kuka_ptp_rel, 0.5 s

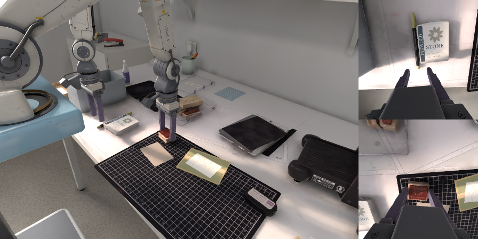R joints -4 54 113 -1 13 10, 667 -161 22, 0 0 -100, -11 -99 0, 51. L joints -28 44 141 0 -4 31, 517 61 55, 0 0 -100, 6 -100 0, 45. Torso joints 718. Camera 245 -653 484, 59 61 -53, 73 -69 3

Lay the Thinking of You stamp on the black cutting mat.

R: PTP_REL {A1 0.03, A2 0.01, A3 -0.04, A4 0.00, A5 0.05, A6 -0.01}
R: GRIP(65.8)
